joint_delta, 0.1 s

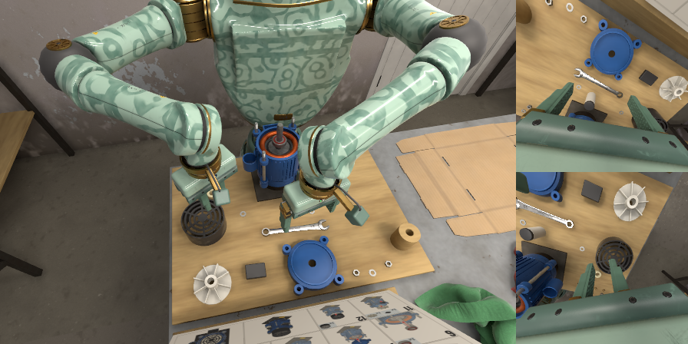R joints 107 42 -96 102 -119 107 -12, 500 -196 980, 0 0 -100, 60 -80 0, 27. L joints 113 4 -110 70 -98 92 -126, 546 0 965, -1 0 -100, 35 -94 0, 99. Torso joints 286. Base. Camera 800 -112 1483, -59 2 -81, 7 100 -2

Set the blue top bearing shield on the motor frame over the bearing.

R500500500500500500499500 L438457474358500480348505 B500500500
